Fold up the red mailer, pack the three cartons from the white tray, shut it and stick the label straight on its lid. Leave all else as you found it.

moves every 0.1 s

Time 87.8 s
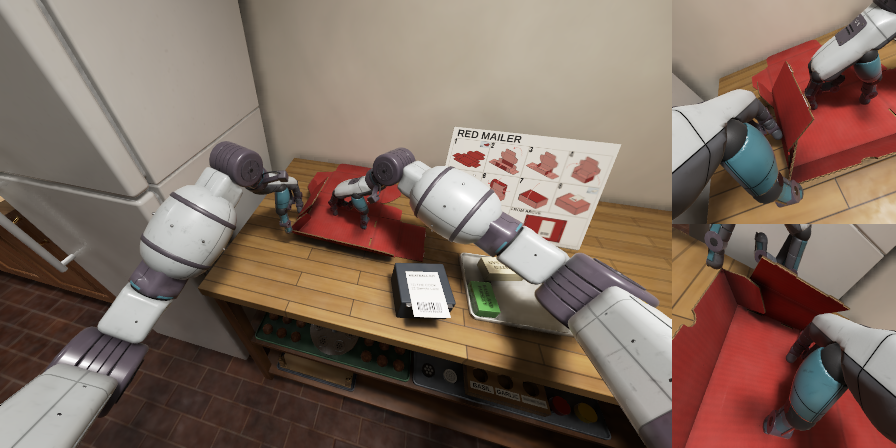C544 R510647405500600501417499556061t520500653i520609654m509554592e608602309 L470633391519597484477489403050t521491653i521394654m509446593e397626288 E498544

L479501509498501497500
L466500513498501494500
L460499515498502493500
L467500512498501494500
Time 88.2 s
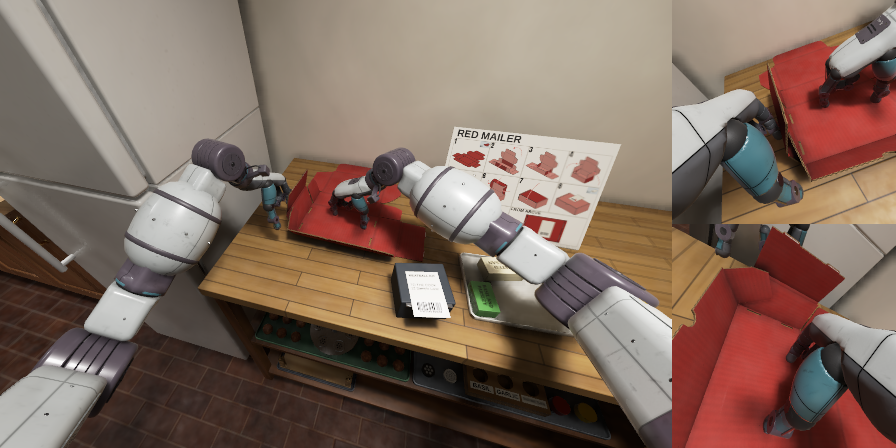C544 R510647405500600501417499556061t520500653i520609654m509554592e608602309 L460632394524595482475488404050t521491653i522395654m509446593e393624287 E498544

L481500508i500499500
L494502504
Li499498500
hold
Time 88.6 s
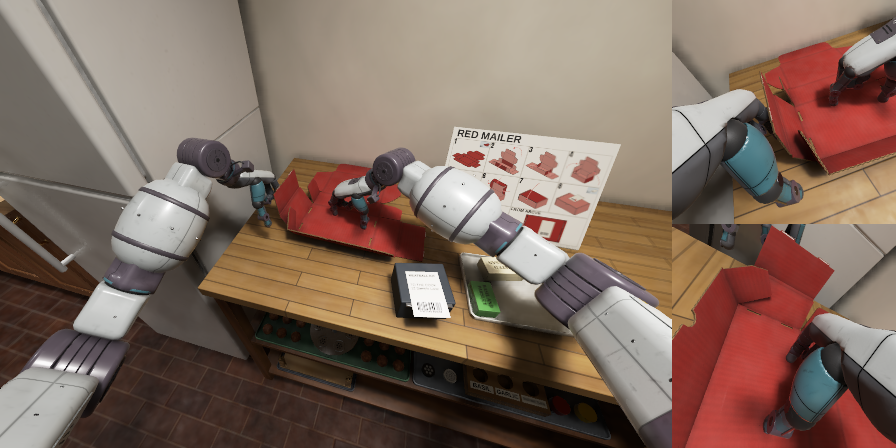C544 R510647405500600501417499556061t520500653i520609654m509554592e608602309 L455631396527595481474488404050t521491653i522394655m509446593e391623287 E498544

hold
hold
hold
Lt500502500i500497500
Lt500509501i500490501
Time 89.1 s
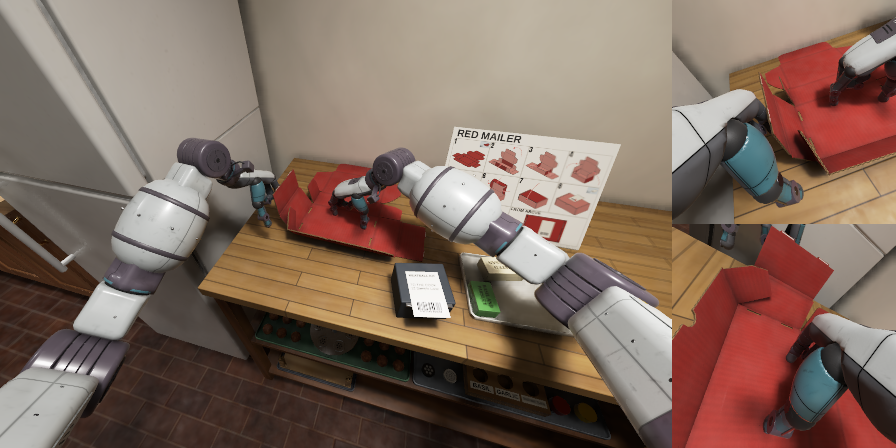C544 R510647405500600501417499556061t520500653i520609654m509554592e608602309 L455631396526595481474488404053t521492654i521391655m509446593e391623287 E498544

Lt500517500i501486500
Lt500518499i501482498
Lt500513498
hold
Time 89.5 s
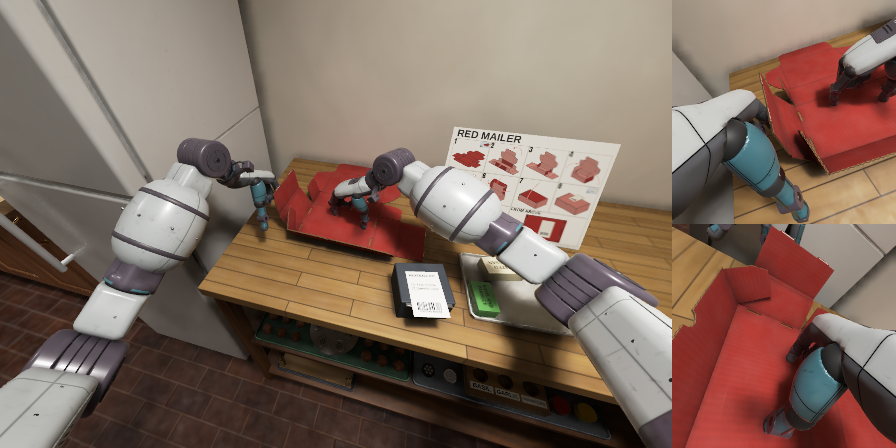C544 R510647405500600501417499556061t520500653i520609654m509554592e608602309 L455631396527595481474488404083t521512652i522371653m509446593e391623286 E498544

hold
hold
R507498497499501500500t501508501i501499501 L489486508505504504500t500495501i500501500
R513476495498502500500t502513501i502494501 L480470513510508509500t500492501i500505501
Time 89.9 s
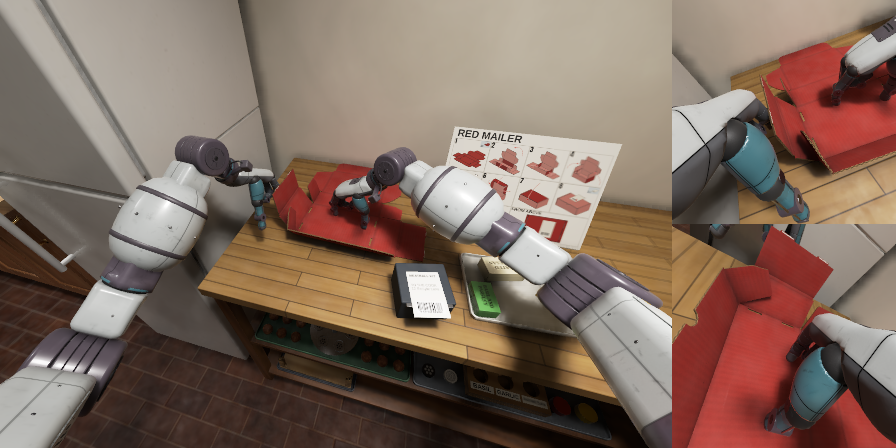C544 R512645403500600500418500557056t520505653i521609655m509554592e609602308 L453628396523596484472491405080t521510653i522374654m509446593e390622286 E498544

R517454495499503500500t502519500i502483500m500500497 L477459515513511511500t500493501i500505501
R516445492500504500500t502525498i502477498m500500496e519475500 L485462511512512510500t500498500i499502500
R515460484501509501500t500497500i499502499m500500502 L498471508509514507500t500496501i500502500m500500499
R510482487501508501500t499491500i499507494 L504484505505511504500t500499500i500496499
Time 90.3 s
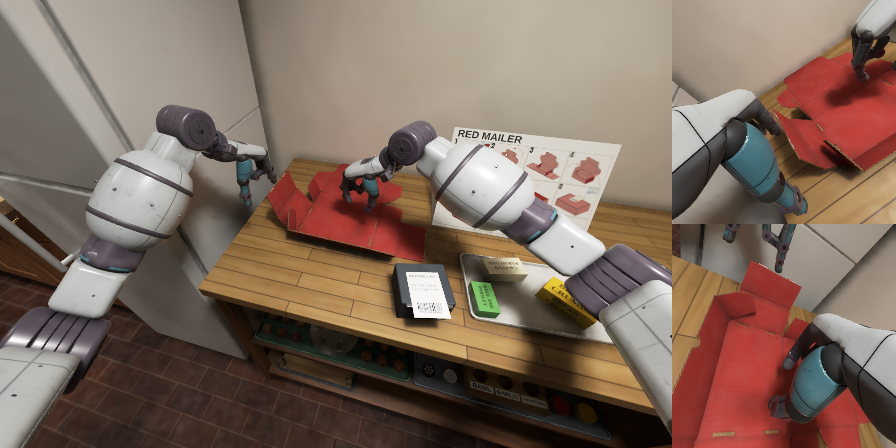C544 R517627399499600501423499564035t522519653i522596654m509554591e617595308 L448614402509600497456501410068t521504654i522385657m509446593e386614291 E498544

Rt500492495i500507492 L504498502501505501500t500498501i500495499
R500503501t501501492i501499492 Lt500494501i500499500m500500498
R499502501500500500500t500502493i501498493 Lt500489501i500506501m500501496
R499501499t500501495 Lt500488501i500510502
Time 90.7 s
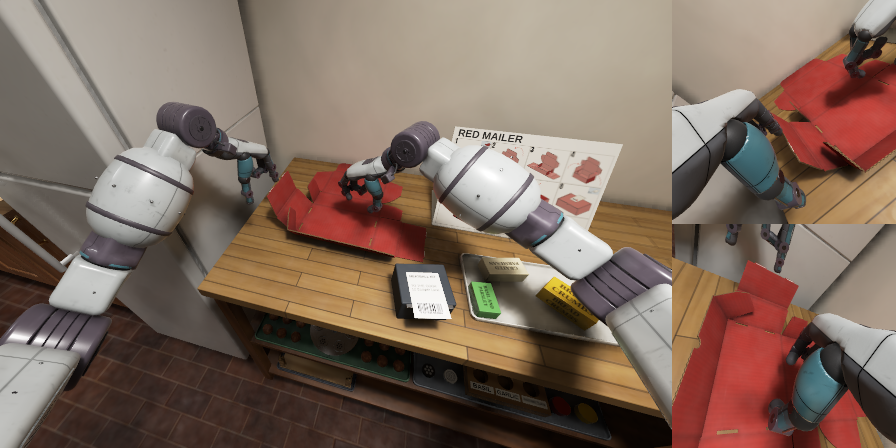C544 R518627398499600501424498565038t522517646i523597643m509554593e619595305 L448614402509600496454501411059t521496655i522386657m509446590e386613291 E498544

Rt501503495i500499500 L501501499m500500496
Rt501509497i501493500m500500498 Lt500511498i500492497m500499504
Rt500501497i500500499m500500501
Rt499501500i500499499m499500500
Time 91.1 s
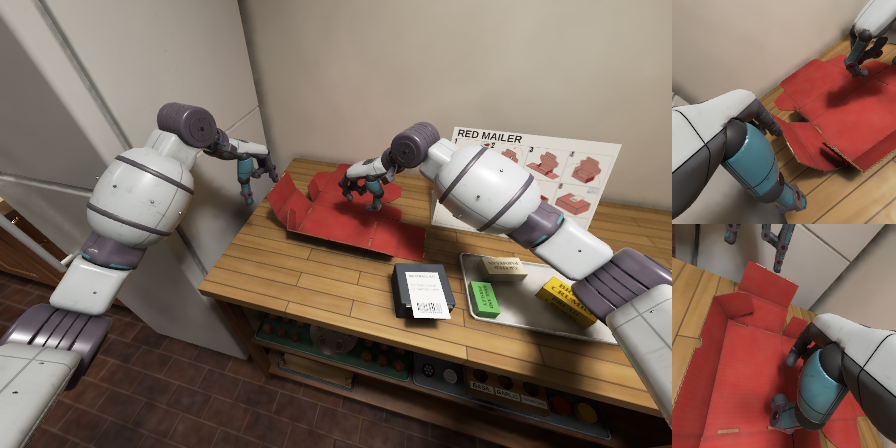C544 R518627398499600502424498565032t523522641i523594642m509554593e619595305 L448614402509600496454501411067t521503653i522385657m509445592e386613292 E498544

Rt500496500i500504500m500500501 Li500492498m500500501
R500500499t501498498i500502499 L500500500
R502497494502504501500t501499498 L506496500501504501500
R505494488504509502500 L513491501501509501500i499496498
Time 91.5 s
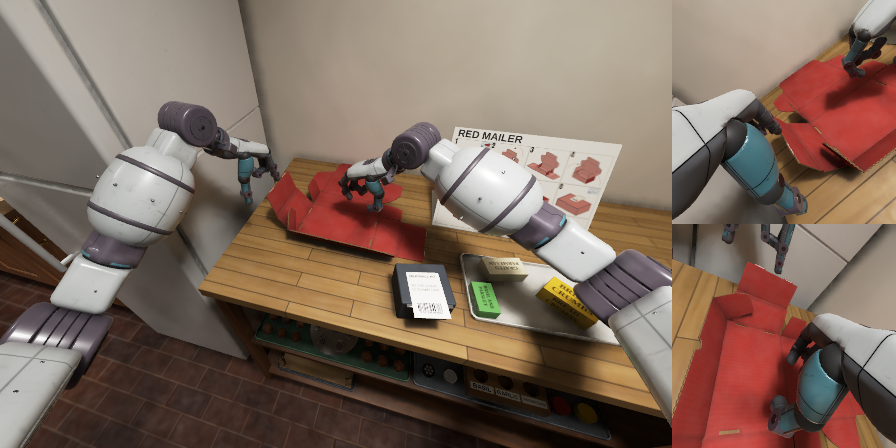C544 R518627397499600503426497568035t523520640i523596641m509554593e620595304 L450613402508600497451501413070t521505653i522382656m509446593e386612292 E498544

R508493482506513502500 L519488501502513502500
R509491481506514502500 L520488501502514502500
R508494478507515503500 L523488502502516502500i500495498
R508497477507516503500 L526488504501518502500
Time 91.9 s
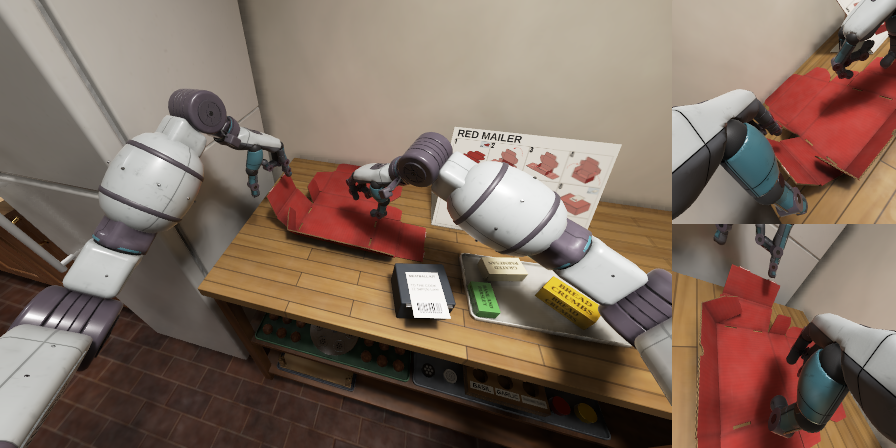C544 R521623390496599513442488580035t523520640i523596641m509554593e627598297 L458608403505600498434502425070t521505653i521383656m509446593e389609298 E498544

R509501474507518503500 L529489505501519503500
R510500474507518503500 L530491505501519503500
R510501473507519503500 L532496504502520502500
R509501474508519503500 L532502504502520501500
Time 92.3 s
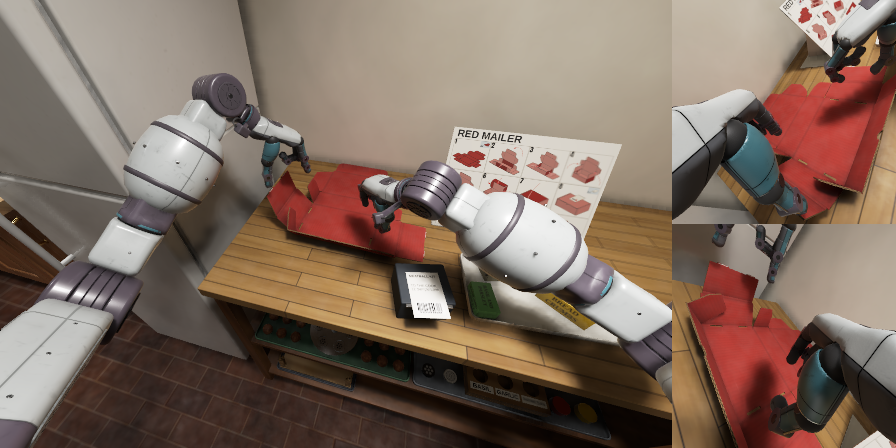C544 R525623380496597523465477591035t523520640i523596641m509554593e632604287 L470605405501600500416501446070t521505653i521383656m509446593e397604307 E498544

R509501474508519503500 L533513503501520501500
R509502474507518502500e501517481 L534522503500519501500
R509502474507518502500e498517483 L535530503500519500500
R509502474507519502500e495520484 L535533503500519500500
